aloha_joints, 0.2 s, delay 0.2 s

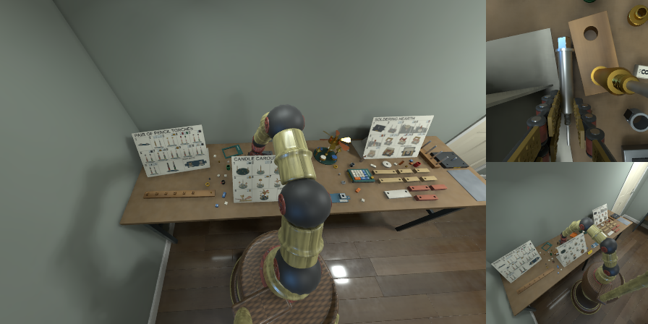R joints 15 30 36 81 15 39 -91, 599 -110 33, -4 17 -98, 89 -44 -11, 18. Torso joints 273. Base. Camera 50 162 937, 57 -22 -79, -36 -93 0
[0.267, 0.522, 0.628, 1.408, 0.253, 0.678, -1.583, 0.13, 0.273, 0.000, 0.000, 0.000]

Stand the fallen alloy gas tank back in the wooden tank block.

[0.267, 0.495, 0.617, 1.420, 0.245, 0.704, -1.573, 0.07, 0.273, 0.000, 0.000, 0.000]
